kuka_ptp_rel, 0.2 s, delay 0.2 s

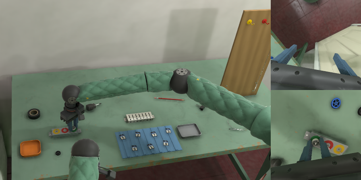R joints 85 23 -96 59 -90 81 -130, 1009 -160 835, 0 -1 -100, 24 97 -1, 23. L joints 91 56 -82 118 95 -98 63, 677 251 1047, 0 0 -100, 0 100 0, 110. Torso joints 629. Camera 300 847 2084, 29 -72 -63, -89 -44 9

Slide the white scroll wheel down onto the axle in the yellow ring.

R: PTP_REL {A1 0.73, A2 -1.50, A3 0.43, A4 -2.19, A5 0.46, A6 1.07, A7 -0.75}
R: GRIP(0.4)
L: PTP_REL {A1 0.12, A2 -0.05, A3 0.07, A4 -0.10, A5 0.15, A6 -0.12, A7 -0.04}
SET_torso({t1 -2.2})
